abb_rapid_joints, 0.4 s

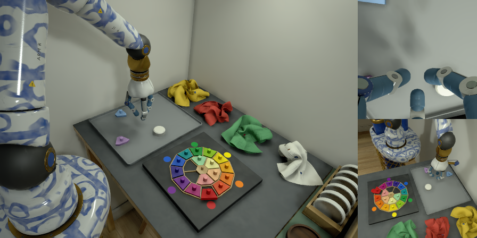R joints -36 27 -34 113 21 46 56, 474 62 75, 0 0 -100, 41 -91 0, 20, tips 0 -18 147, 15 9 147, -16 9 147. Torso joints 482. Base. Camera -47 -406 611, 67 40 -62, 55 -83 6
MoveAbsJ [-36.2,27.4,-33.9,112.8,21.0,45.5,56.3], vmax, fine, tool0;
g_MoveTo 20.0;
Set_thumb [0.0,-17.9,146.5];
Set_index [15.3,8.9,146.7];
Set_middle [-15.8,9.3,147.0];
Set_torso [482.2];
Set_base [0.0,0.0,0.0];

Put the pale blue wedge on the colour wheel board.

MoveAbsJ [-48.9,32.5,-39.2,107.2,26.6,49.2,90.6], vmax, fine, tool0;
g_MoveTo 20.1;
Set_thumb [0.0,-18.0,146.5];
Set_index [15.5,9.1,146.6];
Set_middle [-15.4,9.1,146.5];
Set_base [0.1,0.1,0.0];
